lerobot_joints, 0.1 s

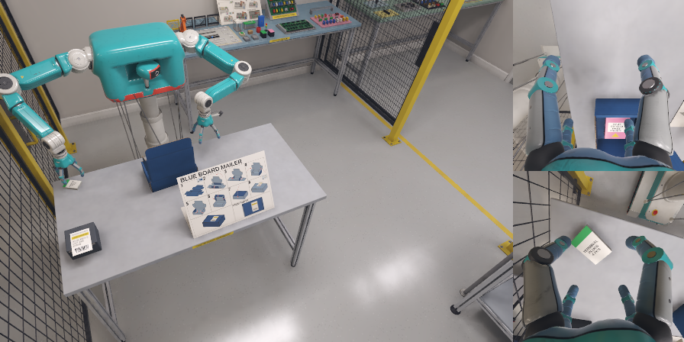R joints 41 86 -76 107 78 -54 -26, 340 -478 937, 1 -1 -100, 51 86 0, 100, tips 0 -57 124, 56 0 124, 0 56 123, -56 0 123. L joints 54 51 -65 113 -110 88 115, 389 210 1002, -1 0 -100, 70 71 -1, 126, tips 0 73 123, 72 0 124, 0 -72 124, -73 0 123. Torso joints 612. Base. Camera 1692 -203 2185, -59 34 -74, 44 89 5
{"right_j1.pos": 41.2, "right_j2.pos": 86.4, "right_j3.pos": -76.1, "right_j4.pos": 106.7, "right_j5.pos": 78.2, "right_j6.pos": -54.0, "right_j7.pos": -25.7, "right_grip.pos": 79, "right_thumb_x.pos": 0.0, "right_thumb_y.pos": -56.8, "right_thumb_z.pos": 123.7, "right_index_x.pos": 56.5, "right_index_y.pos": 0.0, "right_index_z.pos": 123.6, "right_middle_x.pos": 0.0, "right_middle_y.pos": 56.4, "right_middle_z.pos": 123.4, "right_ring_x.pos": -56.5, "right_ring_y.pos": 0.0, "right_ring_z.pos": 123.4, "left_j1.pos": 53.9, "left_j2.pos": 51.1, "left_j3.pos": -64.6, "left_j4.pos": 112.9, "left_j5.pos": -109.8, "left_j6.pos": 87.8, "left_j7.pos": 115.2, "left_grip.pos": 100, "left_thumb_x.pos": 0.0, "left_thumb_y.pos": 73.1, "left_thumb_z.pos": 123.2, "left_index_x.pos": 72.5, "left_index_y.pos": 0.0, "left_index_z.pos": 123.6, "left_middle_x.pos": 0.0, "left_middle_y.pos": -71.9, "left_middle_z.pos": 123.6, "left_ring_x.pos": -72.7, "left_ring_y.pos": 0.0, "left_ring_z.pos": 123.2, "t1.pos": 612.0, "forward.pos": 0.0, "left.pos": 0.0, "turn_left.pos": 0.0}

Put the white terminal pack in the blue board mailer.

{"right_j1.pos": 40.7, "right_j2.pos": 85.8, "right_j3.pos": -76.3, "right_j4.pos": 105.4, "right_j5.pos": 78.3, "right_j6.pos": -53.4, "right_j7.pos": -26.0, "right_grip.pos": 80, "right_thumb_x.pos": 0.0, "right_thumb_y.pos": -57.0, "right_thumb_z.pos": 123.7, "right_index_x.pos": 56.8, "right_index_y.pos": 0.0, "right_index_z.pos": 123.5, "right_middle_x.pos": 0.0, "right_middle_y.pos": 56.8, "right_middle_z.pos": 123.4, "right_ring_x.pos": -57.0, "right_ring_y.pos": 0.0, "right_ring_z.pos": 123.5, "left_j1.pos": 54.0, "left_j2.pos": 51.0, "left_j3.pos": -64.6, "left_j4.pos": 112.8, "left_j5.pos": -109.8, "left_j6.pos": 87.8, "left_j7.pos": 115.2, "left_grip.pos": 100, "left_thumb_x.pos": 0.0, "left_thumb_y.pos": 73.0, "left_thumb_z.pos": 123.3, "left_index_x.pos": 72.8, "left_index_y.pos": 0.0, "left_index_z.pos": 123.4, "left_middle_x.pos": 0.0, "left_middle_y.pos": -72.3, "left_middle_z.pos": 123.5, "left_ring_x.pos": -73.1, "left_ring_y.pos": 0.0, "left_ring_z.pos": 123.0, "t1.pos": 612.0, "forward.pos": 0.1, "left.pos": 0.0, "turn_left.pos": 0.0}
